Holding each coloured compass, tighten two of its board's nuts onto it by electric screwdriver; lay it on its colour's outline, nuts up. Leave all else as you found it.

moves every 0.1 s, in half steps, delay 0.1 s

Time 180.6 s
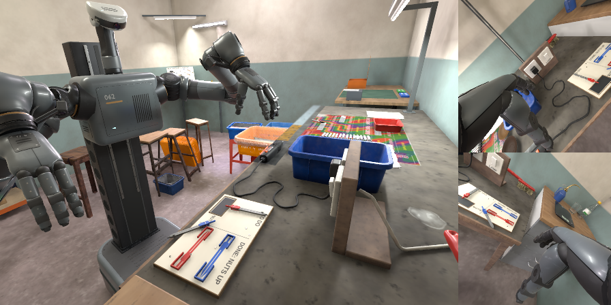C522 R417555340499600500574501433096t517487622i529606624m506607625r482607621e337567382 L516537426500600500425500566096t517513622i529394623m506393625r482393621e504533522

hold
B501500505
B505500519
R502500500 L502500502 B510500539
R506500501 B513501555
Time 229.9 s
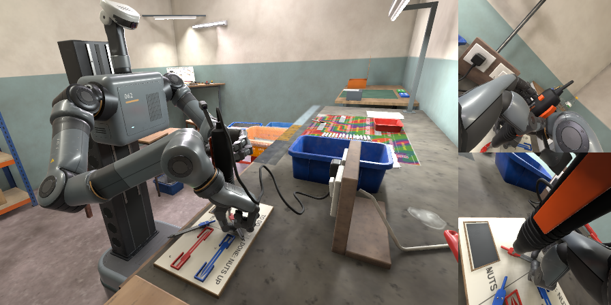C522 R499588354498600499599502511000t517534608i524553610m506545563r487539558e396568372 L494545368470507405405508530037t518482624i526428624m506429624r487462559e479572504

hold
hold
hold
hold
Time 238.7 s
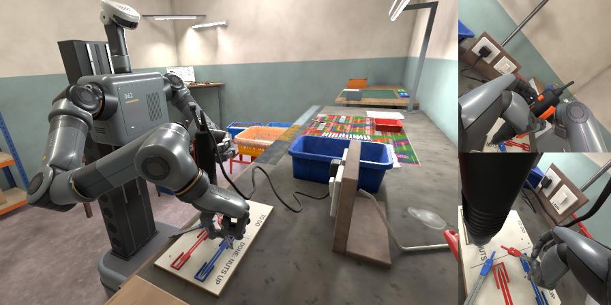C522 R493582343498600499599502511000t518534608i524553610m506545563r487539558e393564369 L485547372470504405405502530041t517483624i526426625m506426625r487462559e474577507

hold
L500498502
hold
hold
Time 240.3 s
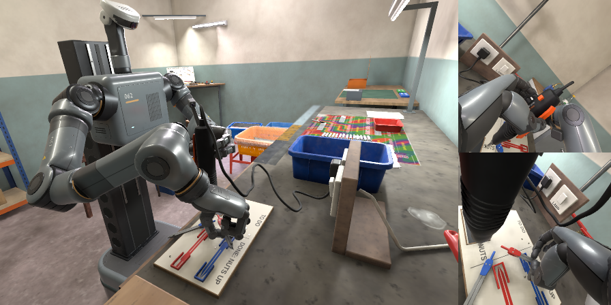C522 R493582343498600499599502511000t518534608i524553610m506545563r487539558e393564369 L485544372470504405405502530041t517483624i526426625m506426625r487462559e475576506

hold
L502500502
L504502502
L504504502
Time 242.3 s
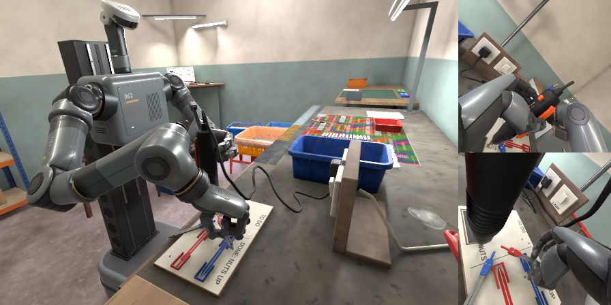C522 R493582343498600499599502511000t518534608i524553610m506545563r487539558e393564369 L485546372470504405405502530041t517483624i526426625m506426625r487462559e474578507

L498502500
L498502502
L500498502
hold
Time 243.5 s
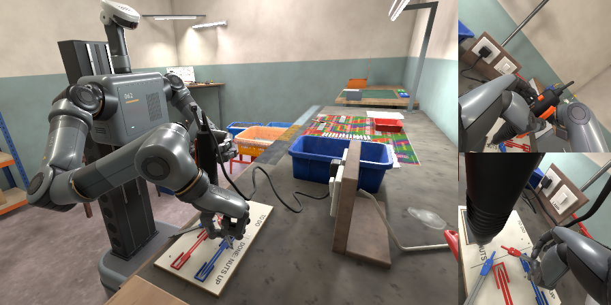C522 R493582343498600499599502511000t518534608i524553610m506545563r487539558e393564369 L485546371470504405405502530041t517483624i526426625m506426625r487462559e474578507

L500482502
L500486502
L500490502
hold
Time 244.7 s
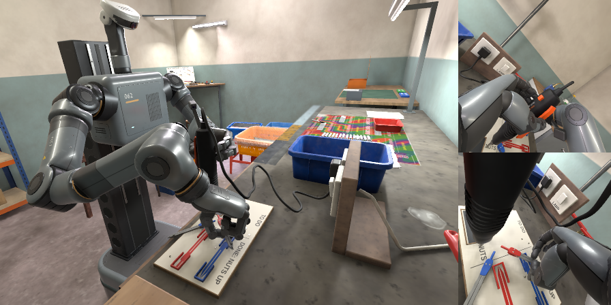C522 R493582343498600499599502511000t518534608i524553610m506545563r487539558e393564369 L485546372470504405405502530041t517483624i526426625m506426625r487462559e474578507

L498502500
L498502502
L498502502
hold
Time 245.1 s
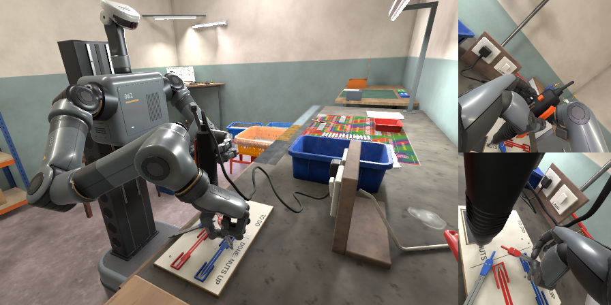C522 R493582343498600499599502511000t518534608i524553610m506545563r487539558e393564369 L485547372470504405405502530041t517483624i526426625m506426625r487462559e473578507

L500498500
hold
hold
hold
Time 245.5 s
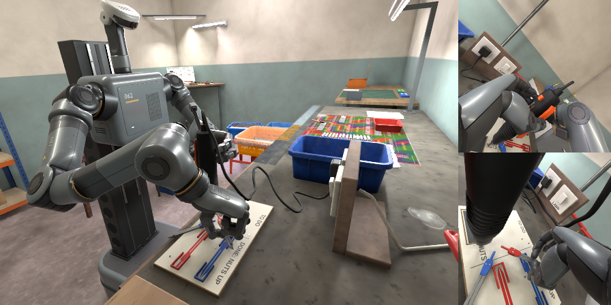C522 R493582343498600499599502511000t518534608i524553610m506545563r487539558e393564369 L485547371470504405405502530041t517483624i526426625m506426625r487462559e473578507

hold
hold
hold
L500496502
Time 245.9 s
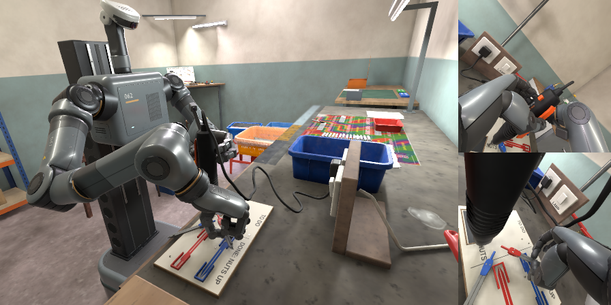C522 R493582343498600499599502511000t518534608i524553610m506545563r487539558e393564369 L485547372470504405405502530041t517483624i526426625m506426625r487462559e473578507

L500490502
L498484500
L498482500
L498484502
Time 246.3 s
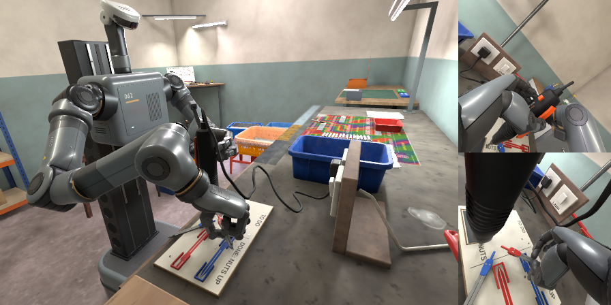C522 R493582343498600499599502511000t518534608i524553610m506545563r487539558e393564369 L485545371470504405405502530041t517483624i526426625m506426625r487462559e474578506

hold
hold
hold
L500502502
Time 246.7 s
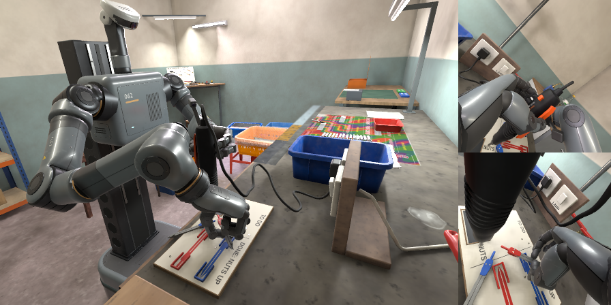C522 R493582343498600499599502511000t518534608i524553610m506545563r487539558e393564369 L485544372470504405405502530041t517483624i526426625m506426625r487462559e474577506

L500508502
L500508502
L500506502
hold
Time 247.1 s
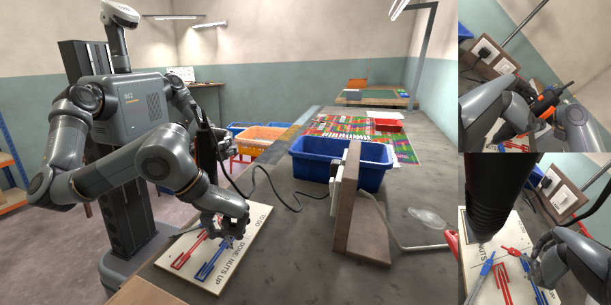C522 R493582343498600499599502511000t518534608i524553610m506545563r487539558e393564369 L485546372470504405405502530041t517483624i526426625m506426625r487462559e474578507

hold
hold
hold
hold
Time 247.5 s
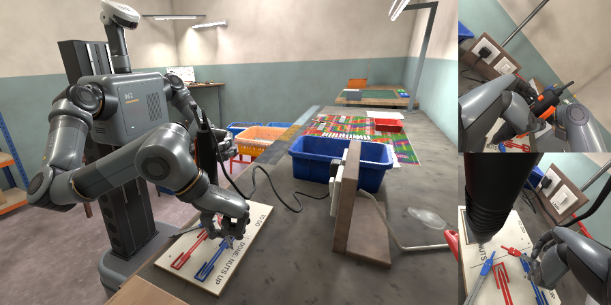C522 R493582343498600499599502511000t518534608i524553610m506545563r487539558e393564369 L485546372470504405405502530041t517483624i526426625m506426625r487462559e473578507

L498498502
L498500502
L500502502
L500502500
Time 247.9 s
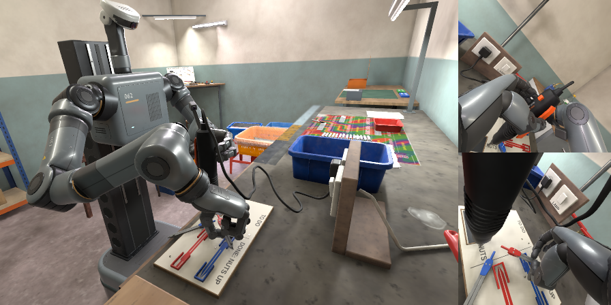C522 R493582343498600499599502511000t518534608i524553610m506545563r487539558e393564369 L485546372470504405405502530041t517483624i526426625m506426625r487462559e473578507

hold
L498500502
L498502502
L498502502
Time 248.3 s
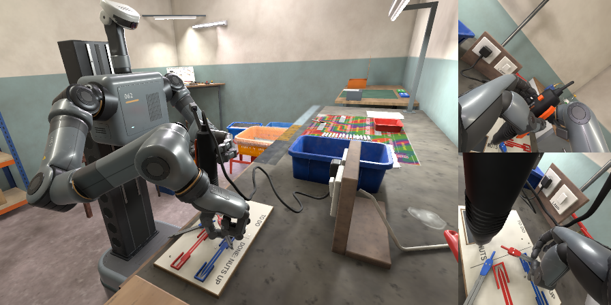C522 R493582343498600499599502511000t518534608i524553610m506545563r487539558e393564369 L485547372470504405405502530041t517483624i526426625m506426625r487462559e472579507

L500502500
L500498500
hold
hold
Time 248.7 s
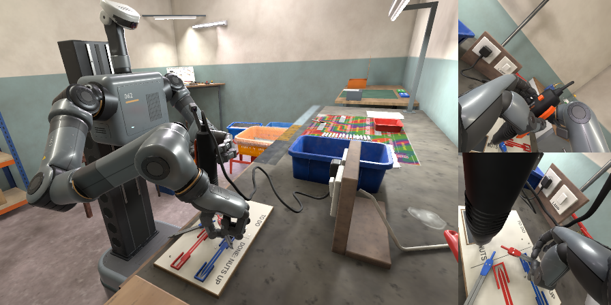C522 R493582343498600499599502511000t518534608i524553610m506545563r487539558e393564369 L485547372470504405405502530041t517483624i526426625m506426625r487462559e472579507

hold
hold
hold
L500490502
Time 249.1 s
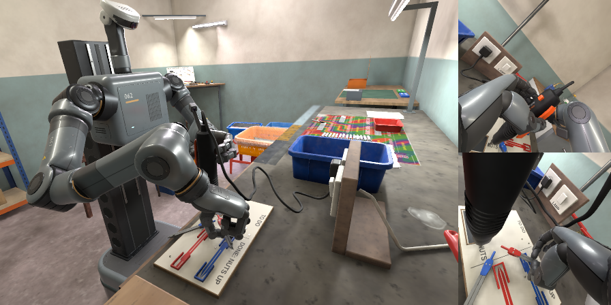C522 R493582343498600499599502511000t518534608i524553610m506545563r487539558e393564369 L485547372470504405405502530041t517483624i526426625m506426625r487462559e472579507

L498484502
L498482502
L498484500
hold
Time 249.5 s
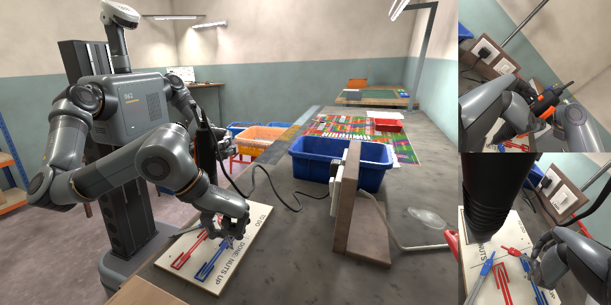C522 R493582343498600499599502511000t518534608i524553610m506545563r487539558e393564369 L485545372470504405405502530041t517483624i526426625m506426625r487462559e474578506

L500494502
hold
hold
R503498508 L508474499
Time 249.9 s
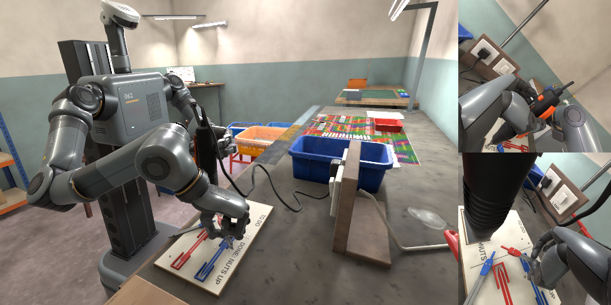C522 R493582343498600499599502511000t518534608i524553610m506545563r487539558e393564369 L485544372470504405405502530041t517483624i526426625m506426625r487462559e474578506

R508498519 L520456496
R517500534 L541460492e539460491
R524502544 L555480491502500498500e537462495
R526510544 L551488490
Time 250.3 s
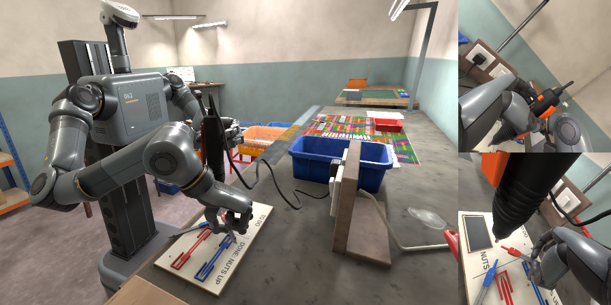C522 R496583348498600499599502511000t518534608i524553610m506545563r487539558e394565369 L492538370470504405405502530041t517483624i526426625m506426625r487462559e479573505

R519518536 L535492495502500500500
R508522521 L514494497
R501518508
R500510502
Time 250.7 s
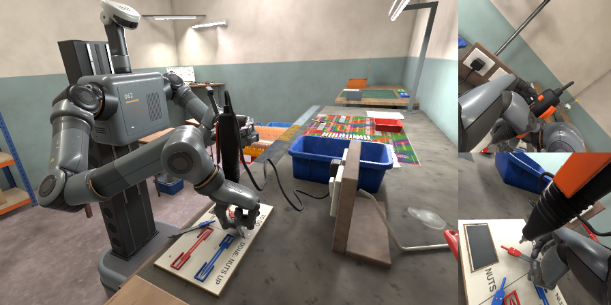C522 R500587354498600499599502511000t518534608i524553610m506545563r487539558e396567372 L498537369469505405405502531041t517483624i526426625m506426625r487462559e482568504

hold
hold
hold
L500510502t501484497i499506499m500507498r500498506
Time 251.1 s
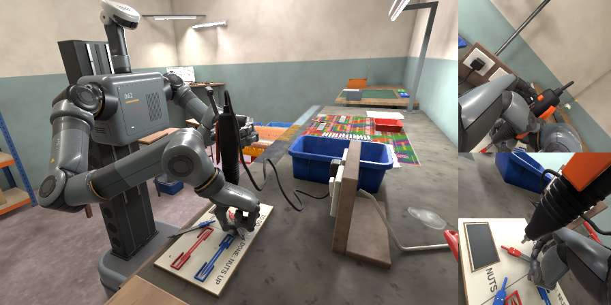C522 R500587354498600499599502511000t518534608i524553610m506545563r487539558e396568372 L498537369470505405405502531041t517483624i526426625m506426625r487462559e482568504

L500522502t502471493i499513497m500513496r500497504
L500522502t504461487i499519495m500518493r500498501
L498514502r500500497
L498508502m500519493r500500497
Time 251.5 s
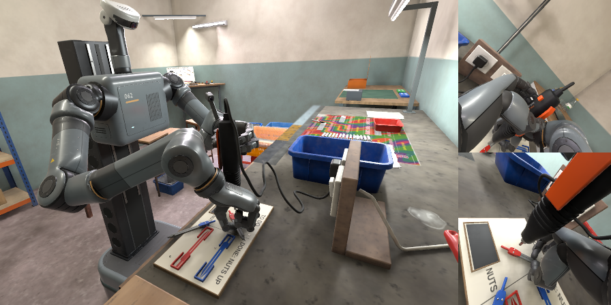C522 R500587354498600499599502511000t518534608i524553610m506545563r487539558e396568372 L498541369470505405405502531037t515481624i526427625m506427624r487460562e480571505

Lr500500497
Lt506464488
Lr500499498
hold
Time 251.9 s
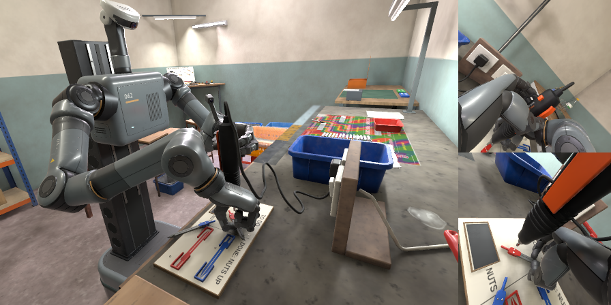C522 R500587354498600499599502511000t518534608i524553610m506545563r487539558e396568372 L498542369469505405405502531037t515480624i526427625m506427624r487459558e480572505

hold
Lm500518494r500499499
hold
Lt507464488r500503501
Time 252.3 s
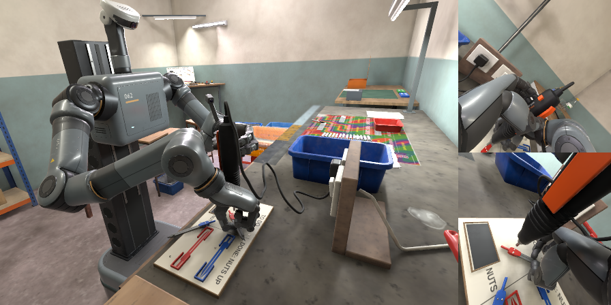C522 R500587354498600499599502511000t518534608i524553610m506545563r487539558e396568372 L498542369470505405405502531037t515480624i526427625m506427624r487458557e480572505

hold
Lt506464488r500503502
hold
hold
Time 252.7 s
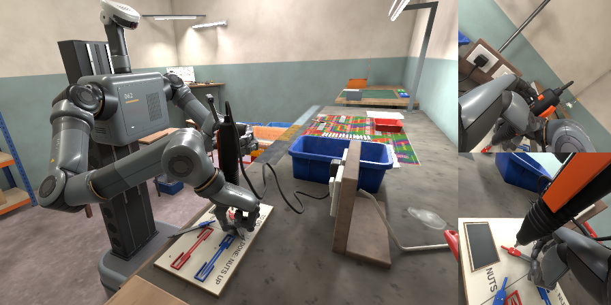C522 R500587354498600499599502511000t518534608i524553610m506545563r487539558e396568372 L498542369470505405405502531037t517480624i526427625m506427624r487462559e480572505

hold
hold
hold
hold
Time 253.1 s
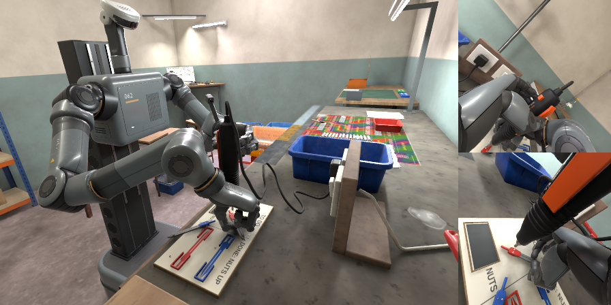C522 R500587354498600499599502511000t518534608i524553610m506545563r487539558e396568372 L498542369470505405405502531037t517480624i526427625m506427624r487462559e480572505

hold
hold
hold
hold
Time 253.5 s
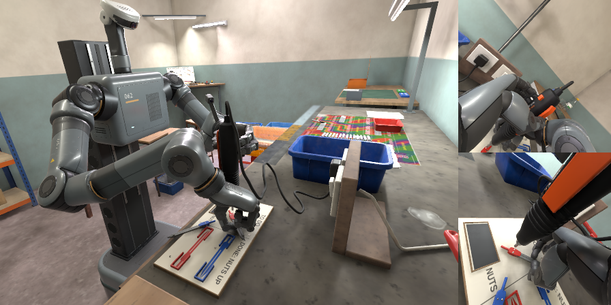C522 R500587354498600499599502511000t518534608i524553610m506545563r487539558e396568372 L498542369470505405405502531037t517480624i526427625m506427624r487462559e480572505

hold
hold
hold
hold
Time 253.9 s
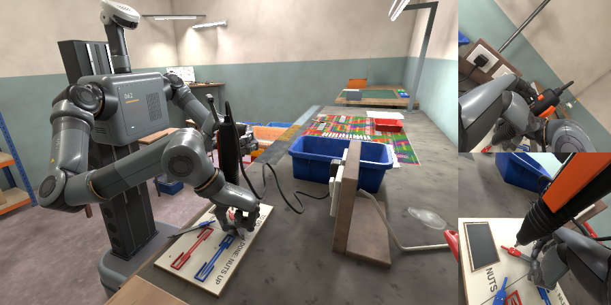C522 R500587354498600499599502511000t518534608i524553610m506545563r487539558e396568372 L498542369470505405405502531037t517480624i526427625m506427624r487462559e480572505

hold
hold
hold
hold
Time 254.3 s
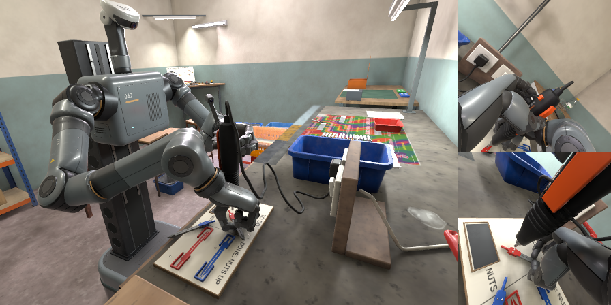C522 R500587354498600499599502511000t518534608i524553610m506545563r487539558e396568372 L498542369470505405405502531037t517480624i526427625m506427624r487462559e480572505

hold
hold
L504500502498498502500
L508504503494498503500
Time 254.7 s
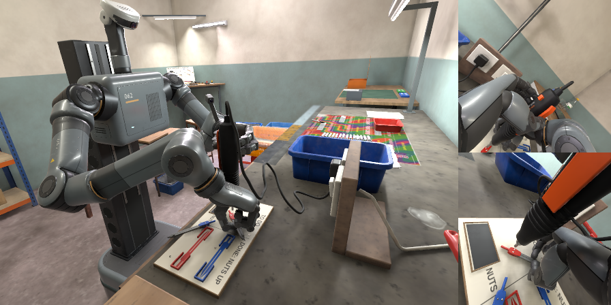C522 R500587354498600499599502511000t518534608i524553610m506545563r487539558e396568372 L498542369470505405405501530037t517480624i526427625m506427624r487462559e479572505

L504508502496500504500
L500506500
hold
hold
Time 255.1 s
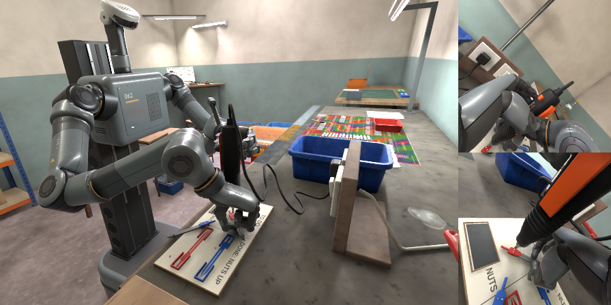C522 R500587354498600499599502511000t518534608i524553610m506545563r487539558e396568372 L499544369470503405405500530037t517480624i526427625m506427624r487462559e477574505

L498498502
hold
hold
hold
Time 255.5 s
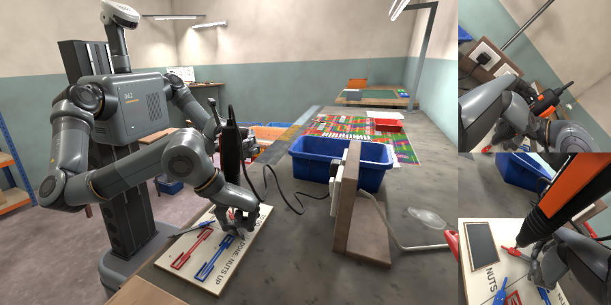C522 R500587354498600499599502511000t518534608i524553610m506545563r487539558e396568372 L499544370470503405405500530037t517480624i526427625m506427624r487462559e477574505

hold
hold
hold
hold
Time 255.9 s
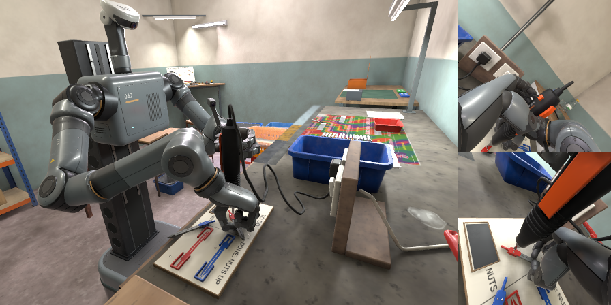C522 R500587354498600499599502511000t518534608i524553610m506545563r487539558e396568372 L499544370470503405405500530037t517480624i526427625m506427624r487462559e477574505

hold
hold
hold
hold
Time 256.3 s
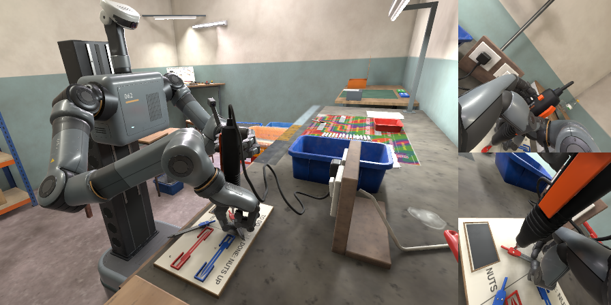C522 R500587354498600499599502511000t518534608i524553610m506545563r487539558e396568372 L499544370470503405405500530037t517480624i526427625m506427624r487462559e477574505

hold
hold
hold
hold
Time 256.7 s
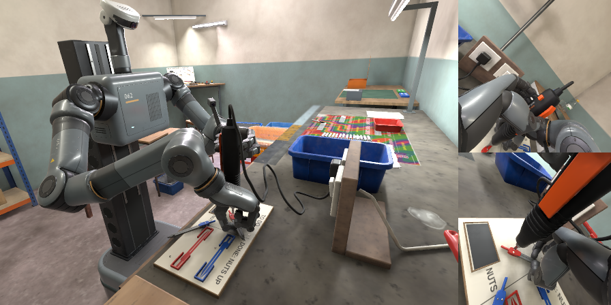C522 R500587354498600499599502511000t518534608i524553610m506545563r487539558e396568372 L499544370470503405405500530037t517480624i526427625m506427624r487462559e477574505

hold
hold
hold
hold
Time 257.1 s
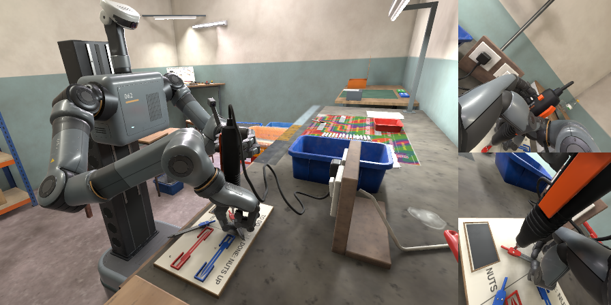C522 R500587354498600499599502511000t518534608i524553610m506545563r487539558e396568372 L499544370470503405405500530037t517480624i526427625m506427624r487462559e477574505

L500498500
hold
L498498500
hold
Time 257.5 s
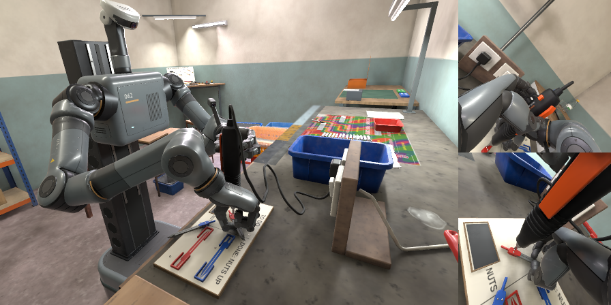C522 R500587354498600499599502511000t518534608i524553610m506545563r487539558e396568372 L499544369470503405405500530037t517480624i526427625m506427624r487462559e477574504

hold
hold
hold
hold
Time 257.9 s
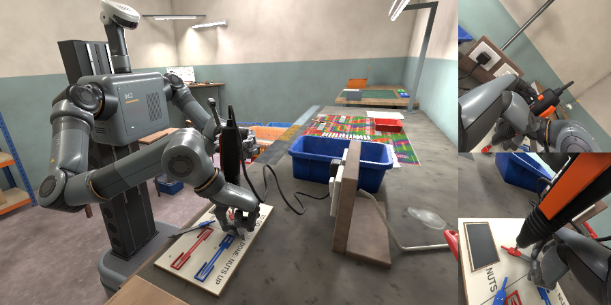C522 R500587354498600499599502511000t518534608i524553610m506545563r487539558e396568372 L499544369470503405405500530037t517480624i526427625m506427624r487462559e477574504

hold
hold
hold
hold
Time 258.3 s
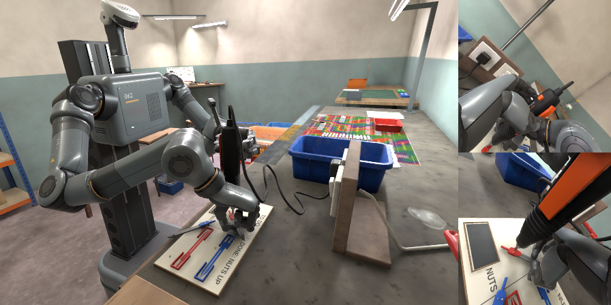C522 R500587354498600499599502511000t518534608i524553610m506545563r487539558e396568372 L499544369470503405405500530037t517480624i526427625m506427624r487462559e477574504

hold
hold
hold
hold
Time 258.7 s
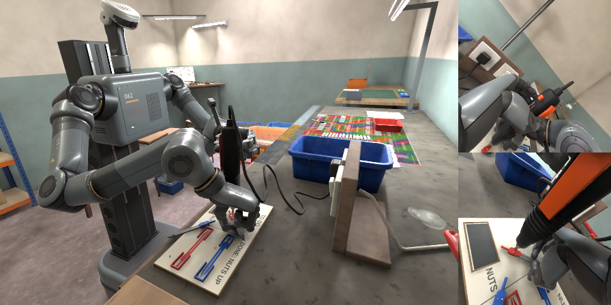C522 R500587354498600499599502511000t518534608i524553610m506545563r487539558e396568372 L499544369470503405405500530037t517480624i526427625m506427624r487462559e477574504

hold
hold
hold
hold
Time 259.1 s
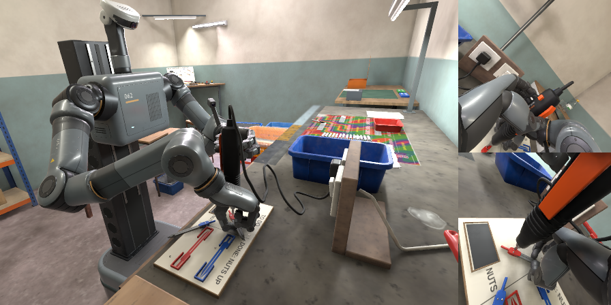C522 R500587354498600499599502511000t518534608i524553610m506545563r487539558e396568372 L499544369470503405405500530037t517480624i526427625m506427624r487462559e477574504

hold
L500498500
L500500500
hold
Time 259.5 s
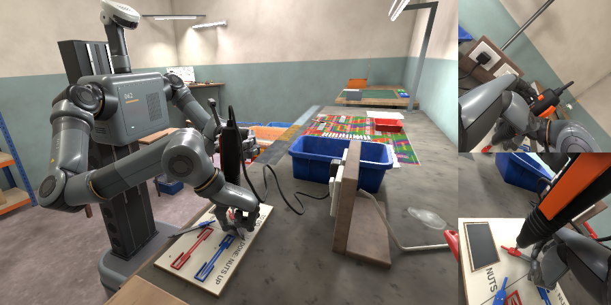C522 R500587354498600499599502511000t518534608i524553610m506545563r487539558e396568372 L499544369470503405405500530037t517480624i526427625m506427624r487462559e477574504

hold
hold
L498498502
hold
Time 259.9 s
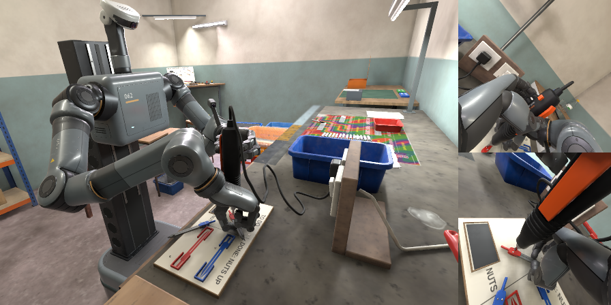C522 R500587354498600499599502511000t518534608i524553610m506545563r487539558e396568372 L499545369470503405405500530037t517480624i526427625m506427624r487462559e477574504

hold
hold
hold
hold
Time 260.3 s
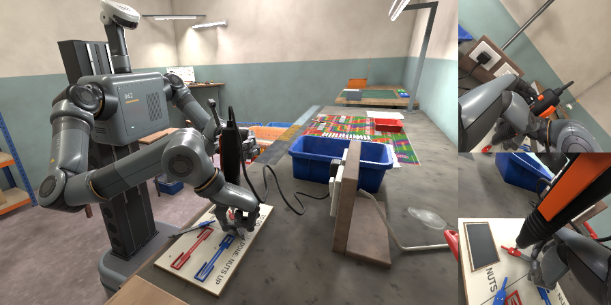C522 R500587354498600499599502511000t518534608i524553610m506545563r487539558e396568372 L499545369470503405405500530037t517480624i526427625m506427624r487462559e477574504

hold
hold
hold
hold
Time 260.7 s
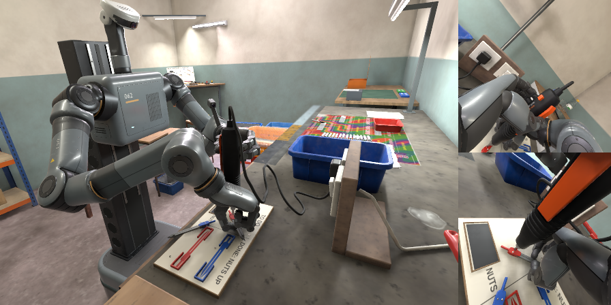C522 R500587354498600499599502511000t518534608i524553610m506545563r487539558e396568372 L499545369470503405405500530037t517480624i526427625m506427624r487462559e477574504

hold
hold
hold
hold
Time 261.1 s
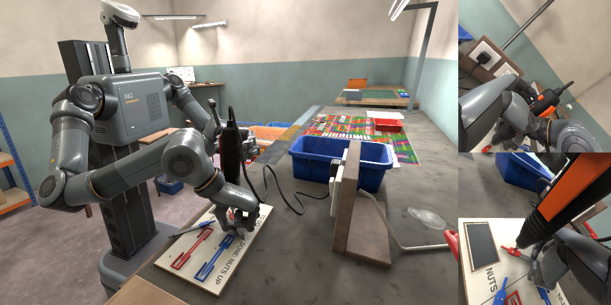C522 R500587354498600499599502511000t518534608i524553610m506545563r487539558e396568372 L499545369470503405405500530037t517480624i526427625m506427624r487462559e477574504

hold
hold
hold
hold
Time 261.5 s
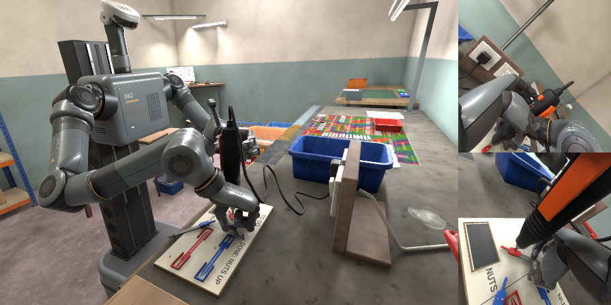C522 R500587354498600499599502511000t518534608i524553610m506545563r487539558e396568372 L499545369470503405405500530037t517480624i526427625m506427624r487462559e477574504

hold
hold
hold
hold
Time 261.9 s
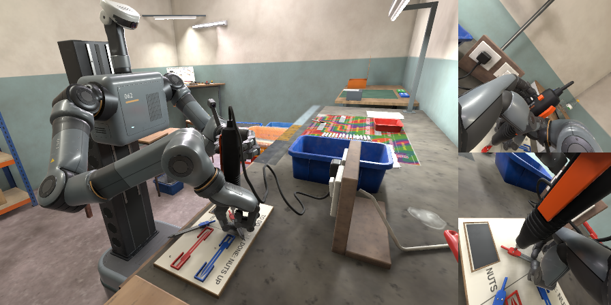C522 R500587354498600499599502511000t518534608i524553610m506545563r487539558e396568372 L499545369470503405405500530037t517480624i526427625m506427624r487462559e477574504

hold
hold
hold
L500498502
